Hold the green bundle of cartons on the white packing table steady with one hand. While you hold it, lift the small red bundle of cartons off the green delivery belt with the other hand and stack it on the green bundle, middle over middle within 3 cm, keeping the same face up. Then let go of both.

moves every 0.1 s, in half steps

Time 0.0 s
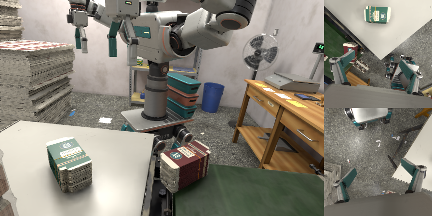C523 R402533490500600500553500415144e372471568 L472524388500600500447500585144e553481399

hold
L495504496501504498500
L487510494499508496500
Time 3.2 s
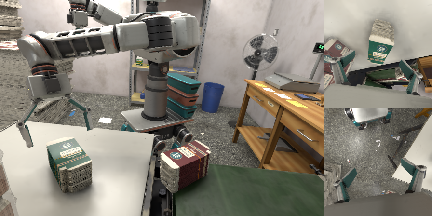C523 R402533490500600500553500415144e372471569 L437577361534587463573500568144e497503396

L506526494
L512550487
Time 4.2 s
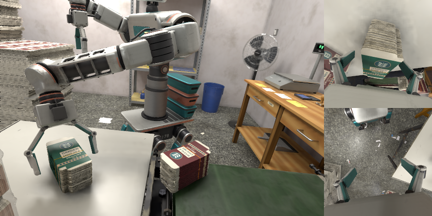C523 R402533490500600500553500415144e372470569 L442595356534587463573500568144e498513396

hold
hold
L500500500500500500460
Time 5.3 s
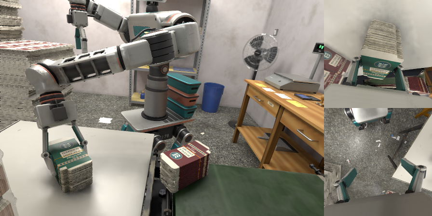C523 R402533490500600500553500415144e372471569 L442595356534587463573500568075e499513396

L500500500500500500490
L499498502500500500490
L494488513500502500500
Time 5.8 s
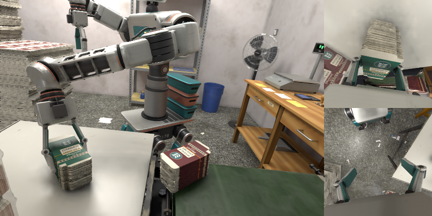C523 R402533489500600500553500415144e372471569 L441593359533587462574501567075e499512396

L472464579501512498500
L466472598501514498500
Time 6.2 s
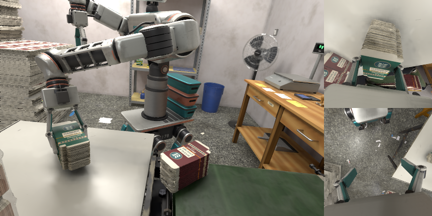C523 R402533490500600500553500415144e372470568 L435589374530586460580501561075e497509396

L460498615502516501500
L458500615502518501500
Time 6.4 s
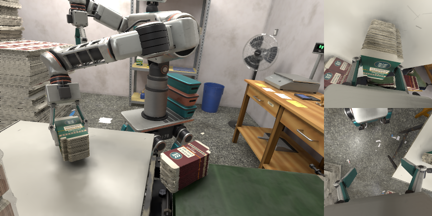C523 R402533490500600500553500415144e372470568 L432589383528586458582501557075e494508397

L461502614502518501500
L461510605501516498500
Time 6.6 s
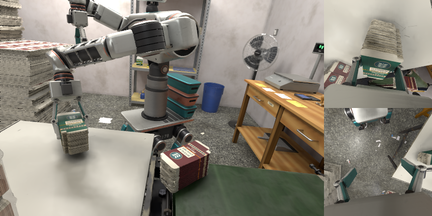C523 R402533490500600500553500415144e372470568 L429589392526587457585501553075e490507399

L467522593501514498500
L476532572501510498500
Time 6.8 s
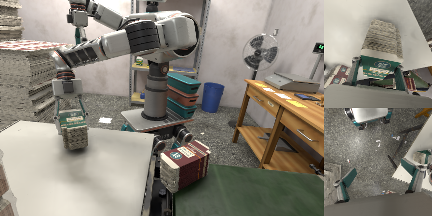C523 R402533490500600500553500415144e372470568 L426591399525586456587500549075e486507401

L484534552502508501500
L491524531
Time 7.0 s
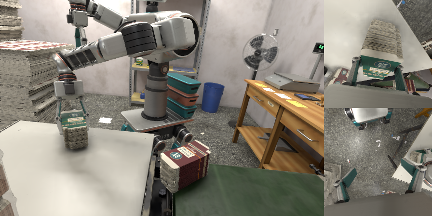C523 R402533490500600500553500415144e372471568 L425594403524586456588500548075e483509402

L495514515
hold
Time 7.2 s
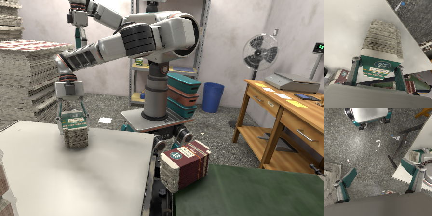C523 R402533490500600500553500415144e372470569 L424595404523587456588500547075e482510403

hold
hold
L500500500500500500540
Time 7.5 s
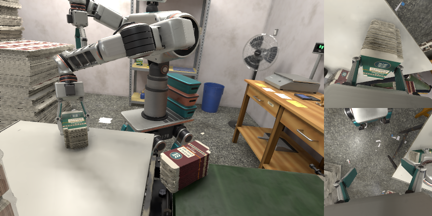C523 R402533490500600500553500415144e372470569 L424595404523587456588500547075e482510403

L500500500500500500540
L500500500500500500540
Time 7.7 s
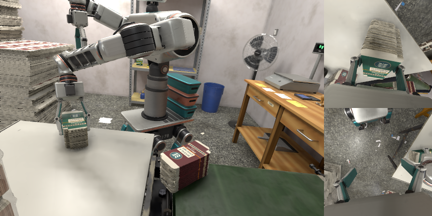C523 R402533490500600500553500415144e372470569 L424595405523587456588500547094e482510403

L500500500500500500540
L500500500500500500528
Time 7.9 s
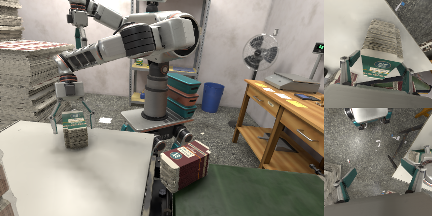C523 R402533490500600500553500415144e372470569 L424595405523587456588500547127e482510403

hold
L500498500
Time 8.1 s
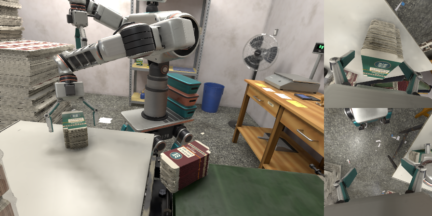C523 R402533490500600500553500415144e372471569 L424595405523587456588500547144e482510403

L496486505
L491472514
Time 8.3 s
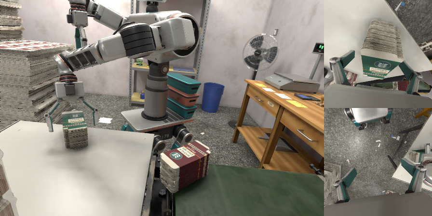C523 R402533490500600500553500415144e372471569 L424595405523587456588500547144e482510403

L485446527
L480424538
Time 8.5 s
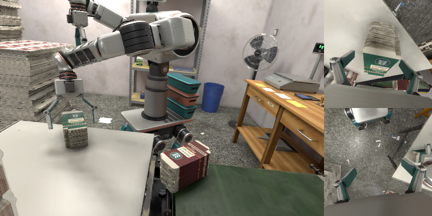C523 R402533490500600500553500415144e372470569 L423592406523587456588500547144e481508403

L479410540
L480412538
